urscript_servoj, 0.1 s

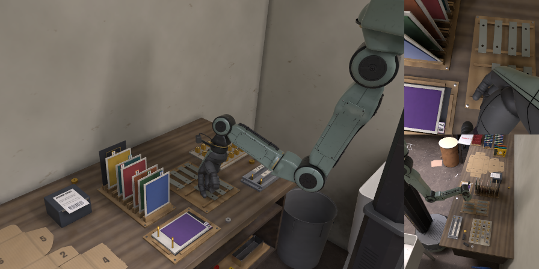R joints -26 9 103 16 -109 48, 414 280 70, -64 36 -68, 71 -7 -70, 32, tips 21 22 132, 20 94 139, 8 52 90, -14 48 79. Torso joints 756. Base. Camera -426 928 899, 71 -52 -48, -57 -82 3
servoj([-0.4488, 0.1492, 1.7956, 0.2785, -1.8959, 0.8416])
rq_move(184)
set_thumb([0.021, 0.022, 0.132])
set_index([0.020, 0.094, 0.139])
set_middle([0.008, 0.052, 0.090])
set_ring([-0.014, 0.048, 0.079])
set_torso([0.756])
set_base([0.000, 0.000, 0.0000])

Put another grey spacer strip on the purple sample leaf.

servoj([-0.4196, 0.1802, 1.7424, 0.3200, -1.8726, 0.5788])
rq_move(203)
set_thumb([0.022, 0.027, 0.128])
set_index([0.022, 0.085, 0.130])
set_middle([0.008, 0.052, 0.089])
set_ring([-0.014, 0.049, 0.079])
